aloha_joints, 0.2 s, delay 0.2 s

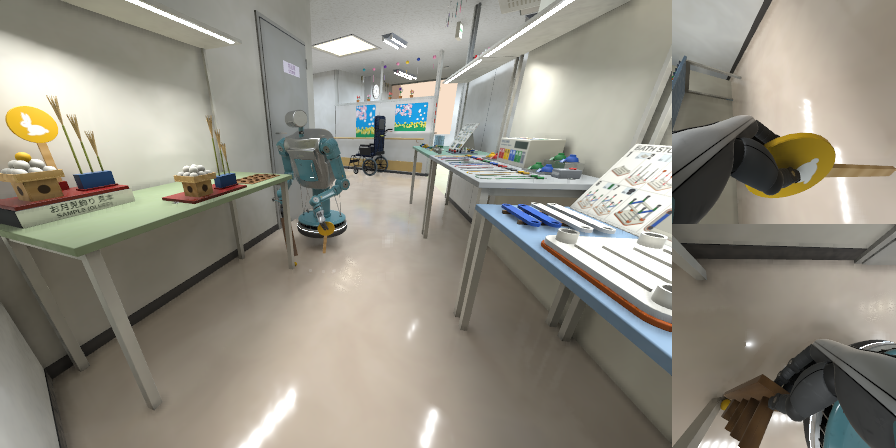R joints -1 15 -23 103 12 -61 148, 350 -130 319, 43 65 -63, -40 -50 -77, 7, tips 14 32 124, 22 52 125, 4 55 125. L joints 7 13 -18 100 -30 -85 60, 355 310 335, -41 20 -89, -70 -70 17, 3, tips 17 -34 124, 25 -51 125, 4 -54 125. Torso joints 20. Base. Camera 1714 1337 1036, -77 -53 -37, -56 83 -1
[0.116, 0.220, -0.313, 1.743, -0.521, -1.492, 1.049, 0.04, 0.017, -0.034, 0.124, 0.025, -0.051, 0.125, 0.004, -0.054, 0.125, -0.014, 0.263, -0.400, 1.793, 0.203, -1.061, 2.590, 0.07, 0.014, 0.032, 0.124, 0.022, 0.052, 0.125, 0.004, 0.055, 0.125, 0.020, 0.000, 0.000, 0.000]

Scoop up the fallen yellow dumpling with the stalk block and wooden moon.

[0.141, 0.223, -0.231, 1.684, -0.348, -1.563, 1.168, 0.00, 0.020, -0.061, 0.113, 0.019, -0.036, 0.118, 0.004, -0.045, 0.121, 0.044, 0.316, -0.436, 1.764, 0.286, -1.065, 2.493, 0.00, 0.020, 0.066, 0.109, 0.019, 0.034, 0.115, 0.005, 0.047, 0.122, 0.020, 0.000, 0.000, 0.000]
